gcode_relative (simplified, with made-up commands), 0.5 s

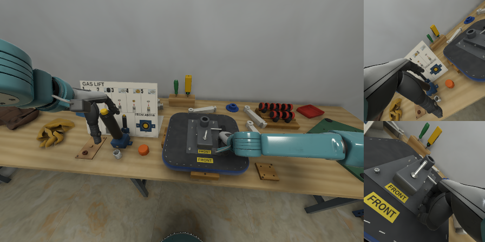R 476 -176 854, 0 1 -100, 100 -7 0, 0, tips 18 34 107, 19 54 108, 6 44 67. L 415 225 1081, 0 0 -100, -100 0 0, 96, tips 15 12 123, 21 -106 124, 4 -106 125. Base. Camera 162 1 1337, 72 1 -69, 1 -100 0

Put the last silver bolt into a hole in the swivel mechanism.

T1 G91 G1 X-2.7 Y1.3 Z2.0 A0.0 B0.0 C0.0 S0.0
